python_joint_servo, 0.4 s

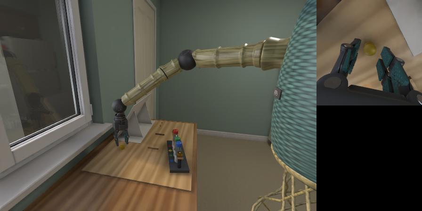R joints 89 22 51 64 -70 -55 -103, 903 -177 63, -1 0 -100, -66 -75 0, 47. Torso joints 823. Base. Camera 332 539 563, 39 -88 -28, -91 -41 1
arm.servo_j([1.559, 0.378, 0.887, 1.119, -1.229, -0.961, -1.790])
arm.gripper.move(0.047)
torso.move(0.823)
base.move(0.000, 0.000, 0.000)

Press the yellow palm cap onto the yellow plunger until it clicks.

arm.servo_j([1.555, 0.377, 0.885, 1.115, -1.230, -0.956, -1.790])
